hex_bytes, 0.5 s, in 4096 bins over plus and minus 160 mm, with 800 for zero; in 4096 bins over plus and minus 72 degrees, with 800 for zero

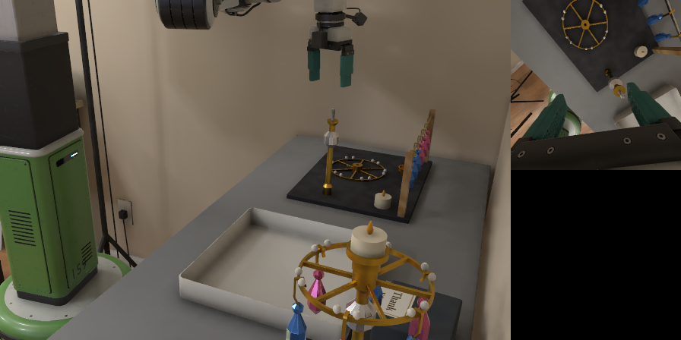R 183 278 1230, 6 100 -1, 63 -4 -77, 92. Base. Camera 1367, 1 39 92, 100 -1 0

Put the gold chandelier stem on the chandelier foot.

655A1E9928457C76FD310800800800
